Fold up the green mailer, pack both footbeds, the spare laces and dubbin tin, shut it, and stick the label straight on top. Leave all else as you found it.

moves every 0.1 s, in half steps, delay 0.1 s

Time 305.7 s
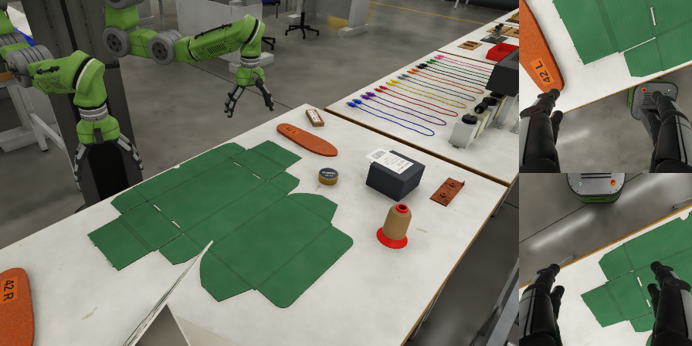C537 R405640435500600500593500537126t518426647i518574647m482574647r482426647e348592485 L493640525500600500407500463126t518574647i518426647m482426647r482574647e423598551

R496498501 L496498501
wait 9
L498498501
hold
hold
hold
hold
hold
hold
hold
hold
R498494501 L496492501
R498480501e502482499 L496480501e502484499
R499464503e502466499 L498464501e502468499
R497448503e502454499 L498448501e504454499
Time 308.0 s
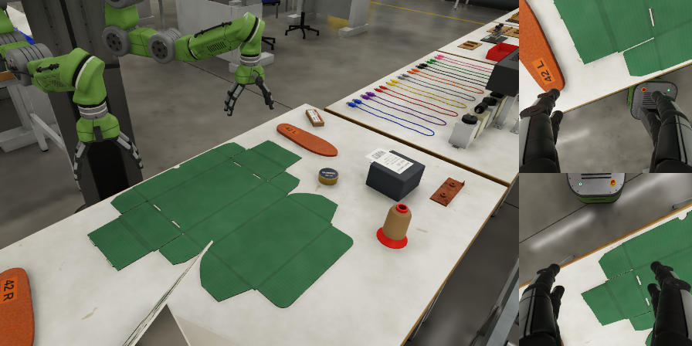C537 R405637435500600500593500537126t518426647i518574647m482574647r482426647e348591485 L493638525500600500407500463126t518574647i518426647m482426647r482574647e423597551

R495448504e501452497 L497446503e502450499
R496448501e501450497 L497446503e502450499
R496452501e501452497 L496450501e502452499
R498452501e501452497 L497452499e502454499
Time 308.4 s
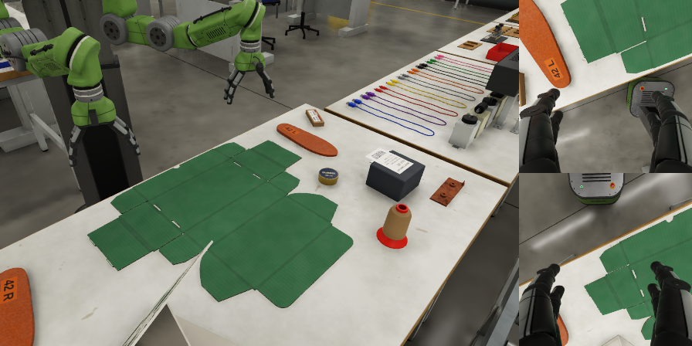C537 R405627435500600500593500537126t518426647i518574647m482574647r482426647e348582485 L493627525500600500407500463126t518574647i518426647m482426647r482574647e423587551

R498456501e502456499 L498456501e502456499
R496468501e500462500 L498468501e502466499
R496484501 L496484501e502482499
hold
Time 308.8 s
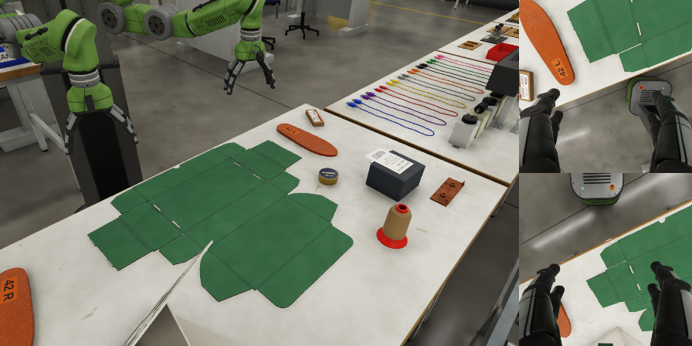C537 R405619435500600500593500537126t518426647i518574647m482574647r482426647e348573485 L493619525500600500407500463126t518574647i518426647m482426647r482574647e423578551

hold
hold
hold
R452510502497500499500t500503500i500498500m500498500r500502500 L499496503500536500500t500497500i500503500m500503500r500497500
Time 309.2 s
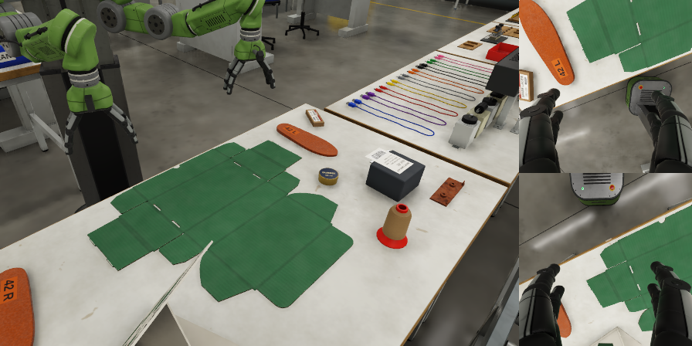C537 R405619435500600500593500537126t518426647i518574647m482574647r482426647e348572485 L493619525500600500407500463126t518574647i518426647m482426647r482574647e423578551

R409522499495500498500t500508500i500492500m500492500r500508500 L497496503500570500500t500492500i500509500m500509500r500491500
R384530499492500496500t500512500i500488500m500488500r500512500 L494496502499588498500t500488500i500512500m500512500r500488500
R381528498492500496500t500510500i500489500m500489500r500511500 L494496502499590498500t500489500i500511500m500511500r500489500
R383530498493500498500t500508500i500489500m500489500r500511500 L496498501500590500500t500492500i500511500m500511500r500489500
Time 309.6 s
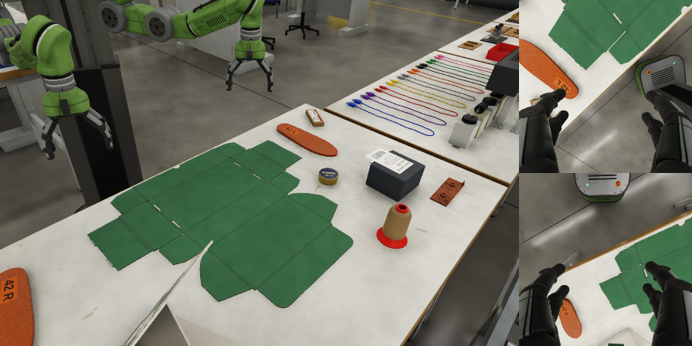C537 R389624435502600496593499537112t518436647i518564647m482564647r482436647e337580489 L493619525500600500400500510112t518564647i518436647m482436647r482564647e423579550

R387530496494500500500t500506500i500489500m500489500r500511500 L500498500500590500500t500494500i500511500m500511500r500489500e506502498
R387532498494500500500t500505500i500489500m500489500r500511500 L500500500500590500500t500495500i500511500m500511500r500489500
R386532499493500498500t500505500i500489500m500489500r500511500 L498500501500590500500t500495500i500511500m500511500r500489500e502498499
R386532499493500498500t500507499i500489496m500489496r500511496 L496498501500590500500t500493500i500511496m500511496r500489496
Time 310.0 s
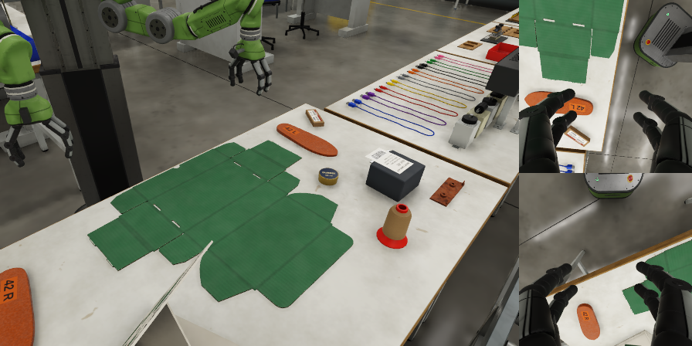C537 R366630434504599491593499537091t518444647i518551647m482551647r482449647e321588498 L493619525500600500426500567090t518556647i518449647m482449647r482551647e424581550

R391528497493500498500t500508499i500489492m500489492r500511492 L496496501500588500500t500492500i500511492m500511492r500489492e504498499
R428518499t500509500i500488487m500488487r500512487 L496498501500588500500t500491500i500512486m500512486r500488486
Rt500509496i500490487m500490487r500510487e490506508 L496498493500586500500t500491496i500510487m500510487r500490487e501494497
Rt500509493i500496493m500496493r500504493 L491498455498570501500t500491492i500504493m500504493r500496493
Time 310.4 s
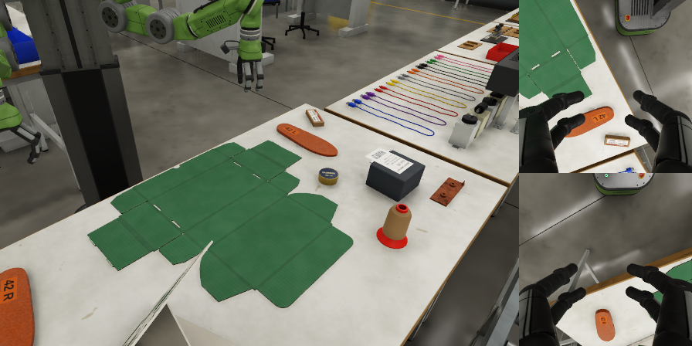C537 R348635433506599487593499537065t518454646i518535637m482535637r482465637e310594506 L493619525500600500480500598065t518546647i518465636m482465636r482535636e424581550

R500500500t500509490i500497496m500497496r500503496 L480500412498550501500t500491489i500502496m500502496r500498496
Rt500510487e500502500 L472500387496540501500t500490487i500501499m500501499r500499499e505488458
Rt500512495i500491496m500491496r500509496 L468498386496538501500t500488495i500509496m500509496r500491496
Rt500498501i500500499m500500499r500500499 L461496391496538501500t500502502i500501500m500501500r500499500
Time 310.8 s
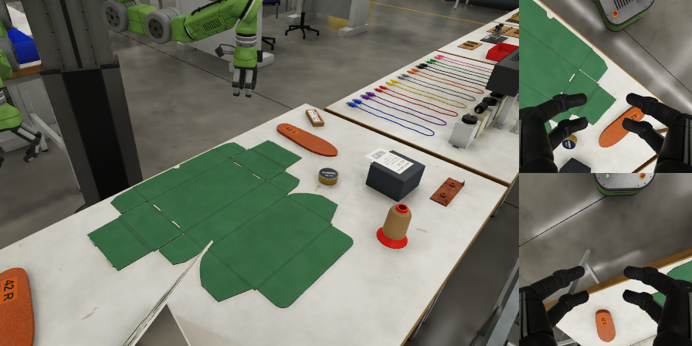C537 R349635433506599487593500537048t518467634i518531631m482531631r482469631e310594506 L489619507498600499517502599048t518533633i518469631m482469631r482531631e425579545

Rt500498499i500501500m500501500r500499500 L450496397494538502500t500501499
Rt500502498i500496499m500496499r500504499 L440496404494538502500t500498498i500505499m500505499r500495499
Rt500502496i500502501m500502501r500498501 L429498410494538500500t500498496i500498500m500498500r500502500
Rt500501498 L419498416494538500500t500499497
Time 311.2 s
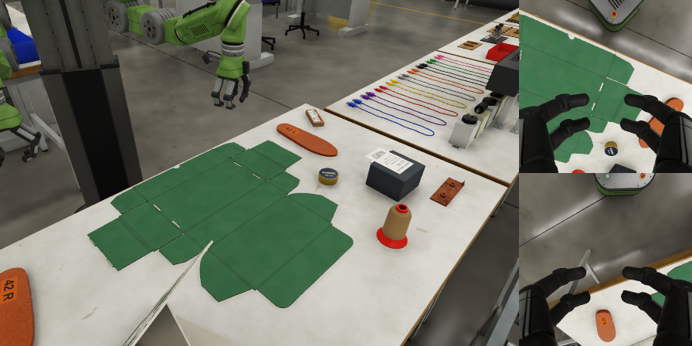C537 R348635433506599487593500537042t518469633i518527630m482527630r482473630e310594506 L479619486496600497543504590041t518530633i518473630m482473630r482527630e425578536

L413500424494538502500t500501498i500495501
L410508440494538502500
L410518459494538502500
L406530485494538500500
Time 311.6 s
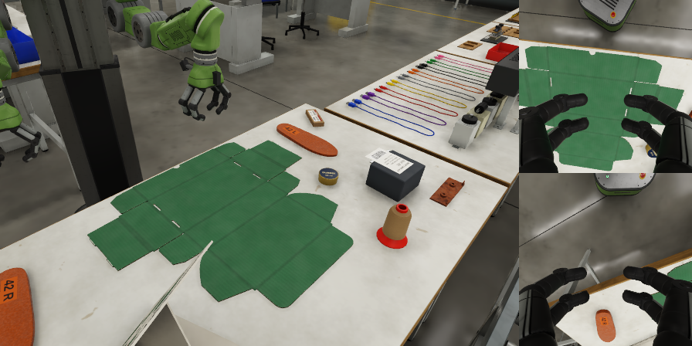C537 R348635433505599487593500537046t518469631i518531631m482531631r482469631e310594506 L462621471495600495566507575046t518531631i518469630m482470630r482530630e418579531

L405540507494538500500
L403550527494538502500
R499498503 L402554535494538502500
L402558540496538501500
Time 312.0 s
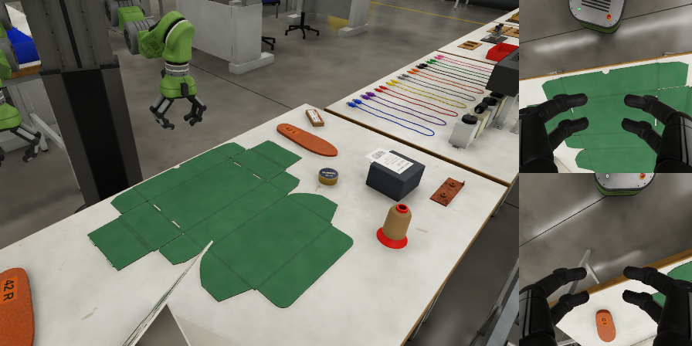C537 R348635433506599488593499537046t518469631i518531631m482531631r482469631e310594506 L442629472494600492583509554046t518531631i518469630m482469630r482531630e408587538

L409554537496536501500
L443536526498522501500
L477514512
L497500503501502502500
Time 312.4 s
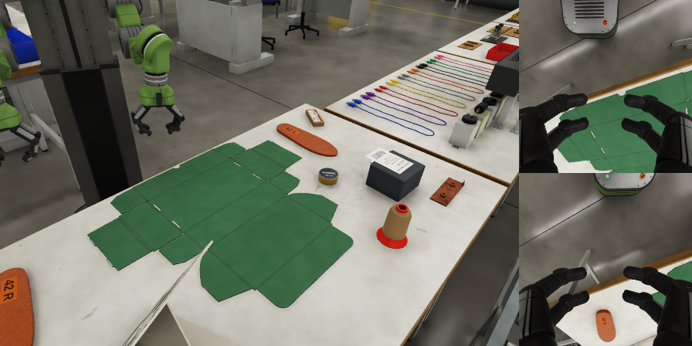C537 R348635433506599487593499537046t518469631i518531631m482531631r482469631e310594506 L427638478493599491593510536046t518531631i518469630m482469630r482531630e398595550

hold
hold
hold
hold
R497498503
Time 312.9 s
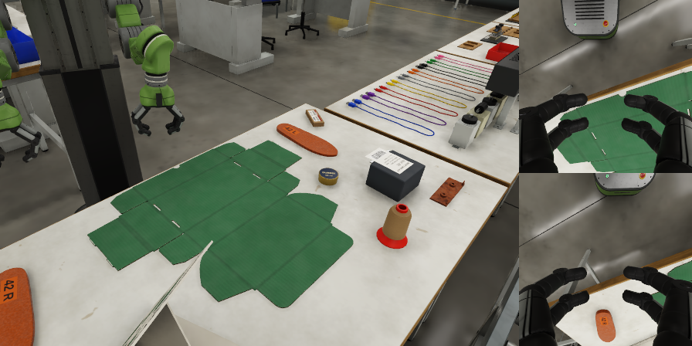C537 R348635433506599487593499537046t518469631i518531631m482531631r482469631e310594506 L427638478492599492593511536046t518531631i518469630m482469630r482531630e398595550

R497498503
hold
R499498503 L499498503
hold
hold
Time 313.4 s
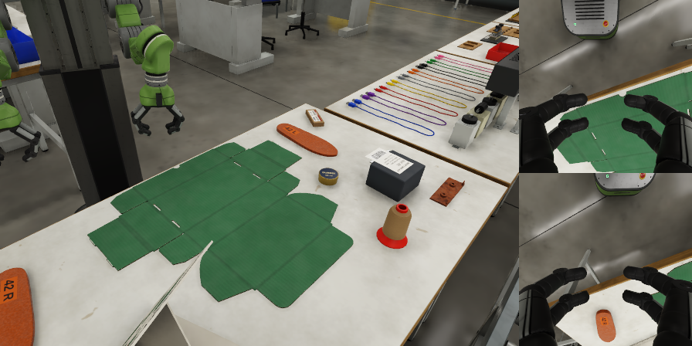C537 R348635433506599487593499537046t518469631i518531631m482531631r482469631e310594506 L427638478492599492593511536046t518531631i518469630m482469630r482531630e398595550

B501501504
B505502515
B510504532
B515507548
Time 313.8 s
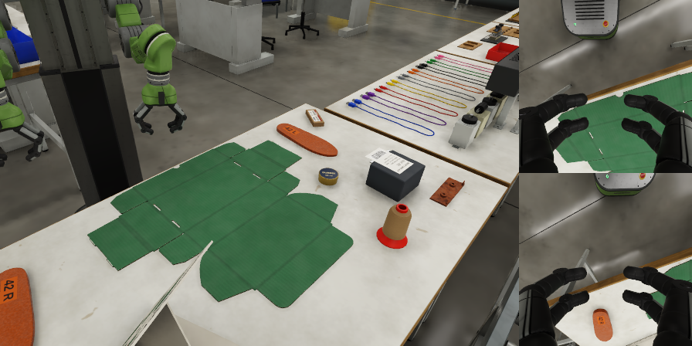C537 R352634433506599487592499540046t518469631i518531631m482531631r482469631e312594505 L430638480492599492592510538046t518531631i518469630m482469630r482531630e399595550

B519510560
B522511569
B523512573
B523512573
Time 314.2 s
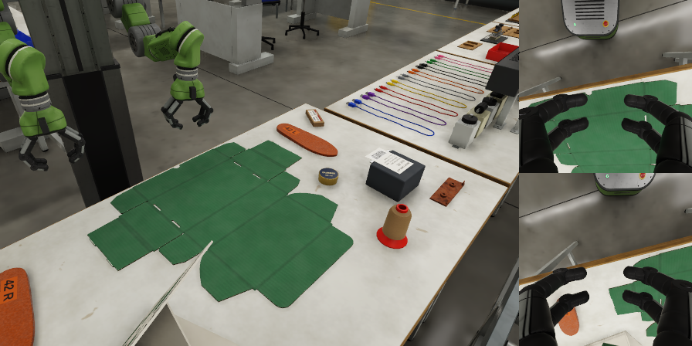C537 R382635431508599489583499555046t518469631i518531631m482531631r482469631e327594496 L450638491494599491584511554046t518531631i518469630m482469630r482531630e406595555

B521511567
B518509558
B514506545
B509504529
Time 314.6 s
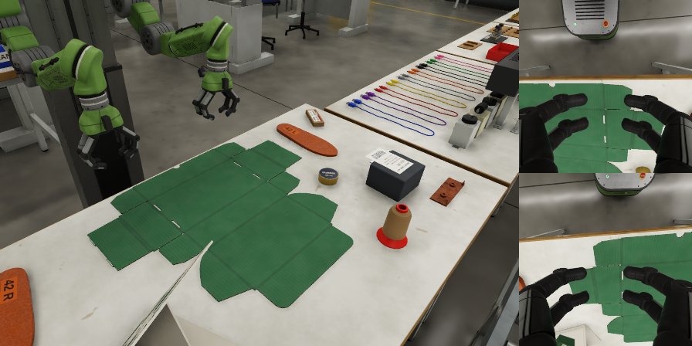C537 R412635435510599490572500569046t518469631i518531631m482531631r482469631e347594490 L469638507495599489573511568046t518531631i518469630m482469630r482531630e414595562

B503502513
hold
hold
hold
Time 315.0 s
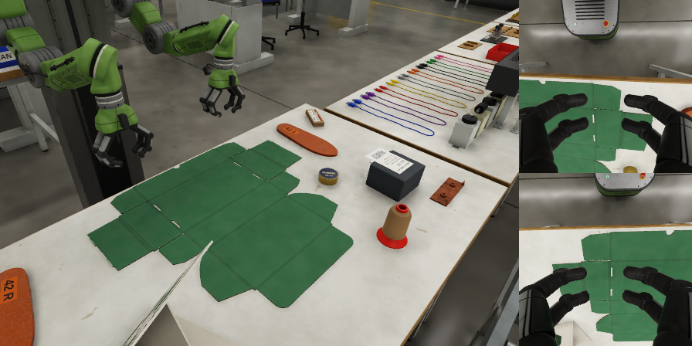C537 R418635437510599491570500572046t518469631i518531631m482531631r482469631e353594489 L471638511496599489570511570046t518531631i518469630m482469630r482531630e415595564

hold
hold
hold
hold
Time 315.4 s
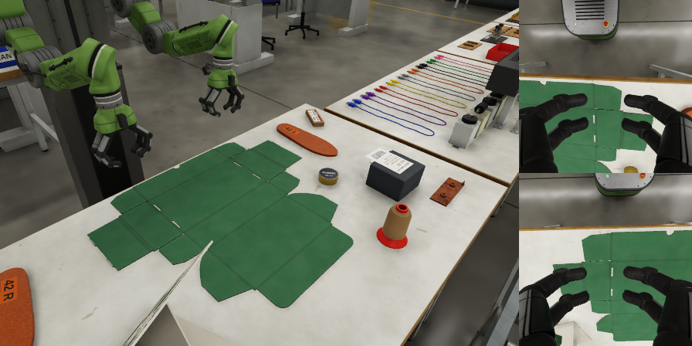C537 R418635437510599491570499572046t518469631i518531631m482531631r482469631e353594488 L471638510496599489570511570046t518531631i518469630m482469630r482531630e415595564

hold
L502500499
L532508483498500494500
R502502495 L566516465494498489500
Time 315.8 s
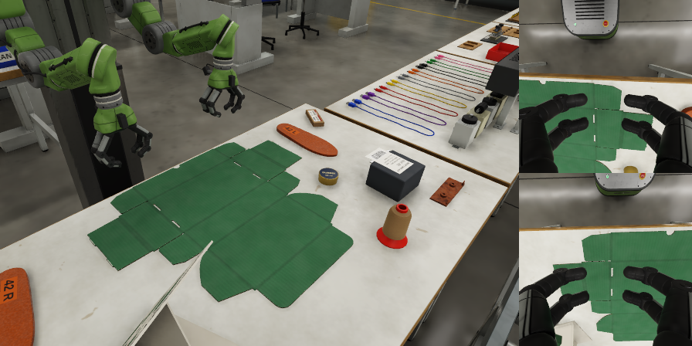C537 R417634437510599491570499572046t518469631i518531631m482531631r482469631e353594488 L472638510496599489570511570046t518531631i518469630m482469630r482531630e416595564

R515512463495500498500 L586522454492498488500
R524524428490502497500 L590524453492498488500
R530530409488502496500 L588522453493500485500
R530530407488502496500 L585520452492500484500
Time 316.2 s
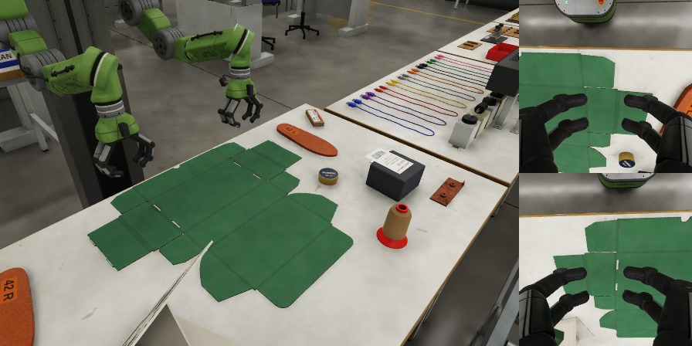C537 R421638427511599487570501571046t518469631i518531631m482531631r482469631e356595485 L489643501503599485570509571046t518531631i518469630m482469630r482531630e426597557

R530528407487500494500 L584520455492498484500
R528528408485502494500 L584520455490498484500
R530528407485502493500 L586522454490498484500
R530530407485502493500 L588522453492498484500
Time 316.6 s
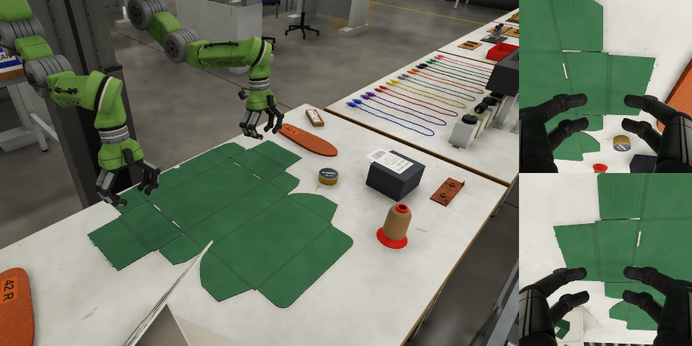C537 R428644408514597479571505570046t518469631i518531631m482531631r482469631e363595475 L507648491512597480570505571046t518531631i518469630m482469630r482531630e436596550

R532530407485500494500 L588522455492498484500
R532530407485500494500 L588522453490498484500
R530528407485502494500 L586522454490498484500
R527532413485502494500 L581524458493498485500
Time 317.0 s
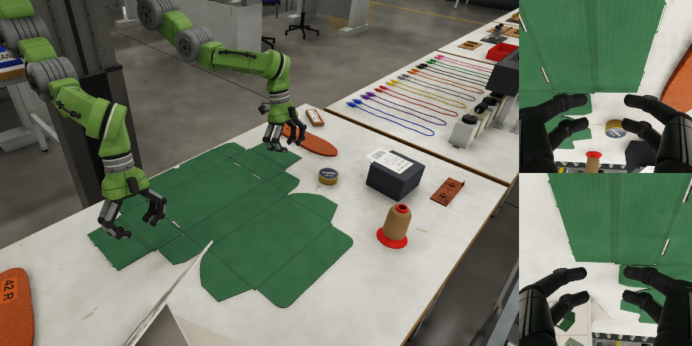C537 R435651388517594471572509569046t518469631i518531631m482531631r482469631e371593465 L526653481521595476570502571046t518531631i518469630m482469630r482531630e448592542

R522546433487502494500 L557542470494500487500
R515562457 L532560483
R504560482 L509560497
R499544496 L499540504
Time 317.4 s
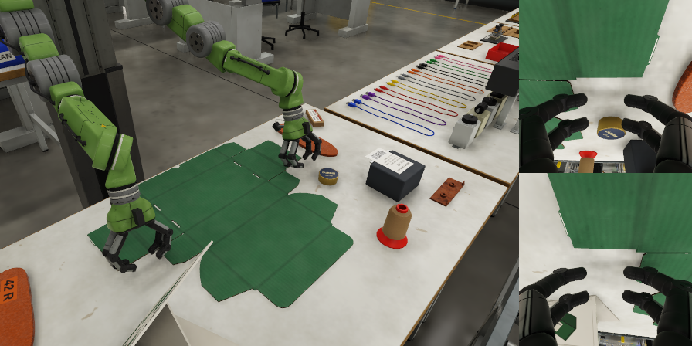C537 R440662375518592465573511568046t518469631i518531631m482531631r482469631e377588455 L537663475527593473570500571046t518531631i518469630m482469630r482531630e458586536

R487526513 L486520513
R480514522 L475512521
R471514527501500502500 L469514527503498501500
R467512528501500504500 L467514526503500503500t500501501i500499502
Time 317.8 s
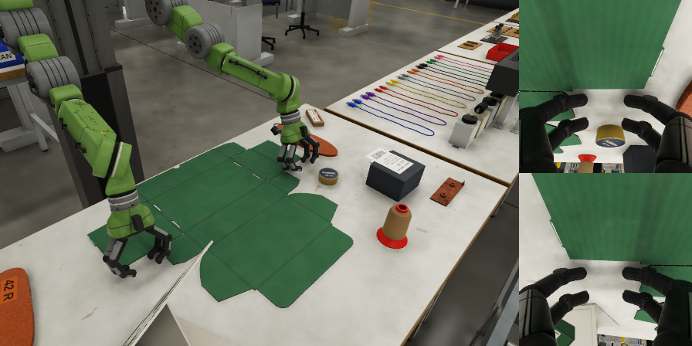C537 R438665377520591465573511568044t518469631i518529629m482531631r482469631e377589455 L535666478528592473570500572045t518530630i518470629m482469630r482531630e457588537

R465512527504498505500i500504503 L464514525506500504500
R465512527506498506500 L463514527506500506500
R465512527507500508500i500505504 L461514528507500508500t500501502i500498503
R463512527505500509500 L461514528507500508500i500497503
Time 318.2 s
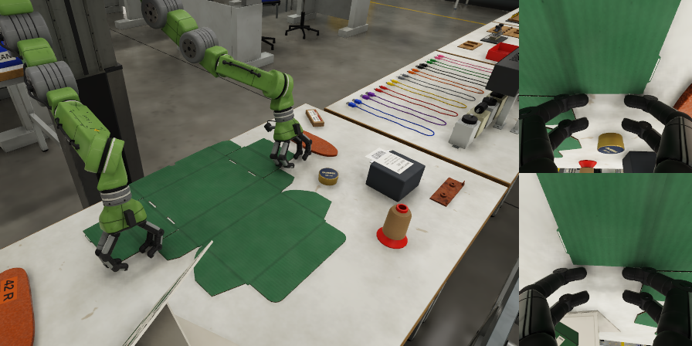C537 R432665381517593467572510568044t518469631i518529629m482531631r482469631e372594460 L529666482525594476569500572044t518531630i518471629m482469630r482531630e452593540

R463514527505500509500i500505504 L463514527506500506500
R463514527505500509500i500505504 L464514525506500506500i500496503
R470508525506500506500i500506504 L469508521506500506500
R477498518504498505500 L476498517i500496503
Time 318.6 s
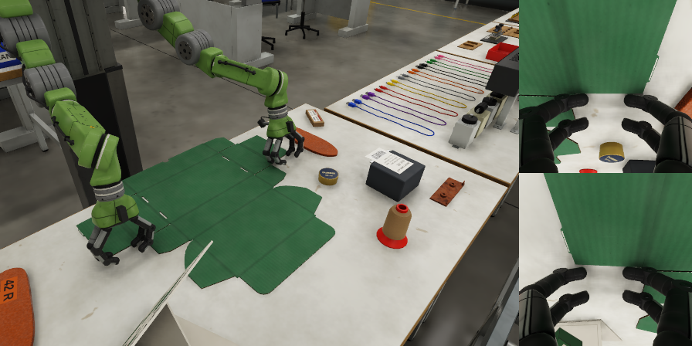C537 R426665386513595471572511568045t518469631i518530629m482531631r482469631e369596463 L523666486521595479569500572044t518531631i518470630m482469630r482531630e447595543

R484478514504498505500i500506504 L481478513504502505500t500501501
R486456513504500507500 L485454511506502506500
R481426519508500510500i500501500e505470496 L482426517510500509500t500500499i500500499e505488496
R475416525513500513500i500497498 L474418524513500513500t500499499i500502498
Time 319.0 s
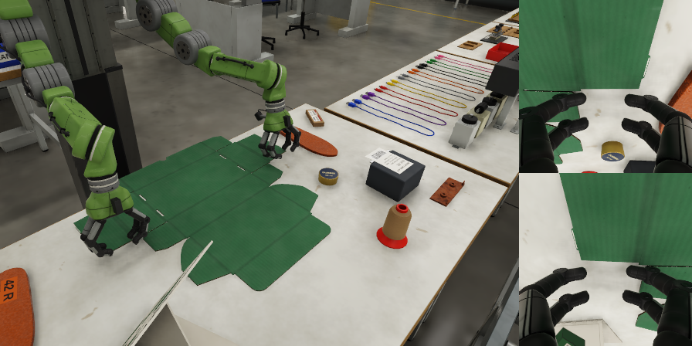C537 R422660388509596474571512569050t518469631i518535634m482531631r482469631e367596464 L520660489518597483570500572049t518532632i518467633m482469630r482531630e446595544

R481440519510500509500i500496498 L479440520510500509500
R491476510i500497498
hold
Ri500499499
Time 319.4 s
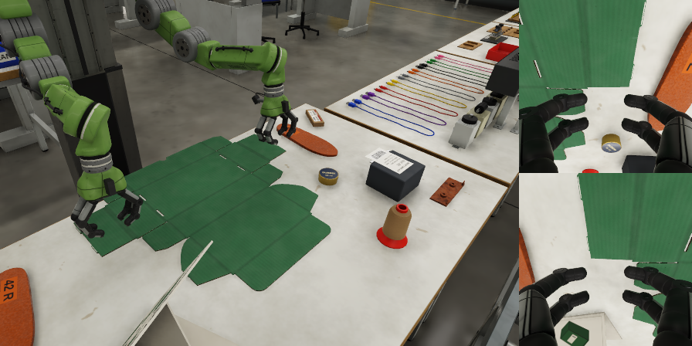C537 R419650392505598479571512570047t518469631i518532631m482531631r482469631e367592464 L517651492513598488570500572046t518531631i518469631m482469630r482531630e445594544

hold
hold
R517490537504500501500t500496505i500506507m500506507r500494507e508510510 L475500515502500506500e493516504
R534484569506500500500t500492511i500512514m500512514r500488514e509512508 L453504524502500512500e483518512
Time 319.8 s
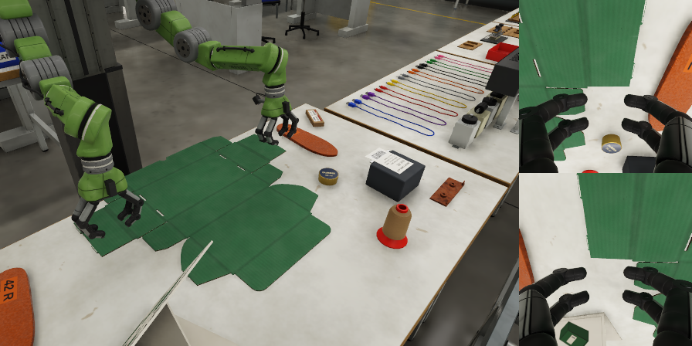C537 R420650392504598479571512570047t518469631i518531631m482531631r482469631e367591464 L517651492512599488570500572046t518531631i518469631m482469630r482531630e446593544

R545482588508498499500t500484514i500515514m500515514r500485514 L443508530503500514500
R549478587508498499500t500483510i500516509m500516509r500484509 L443504530503500514500
R547482588509498501500 L441508531505500515500
R545480584508500499500 L442508528505500515500
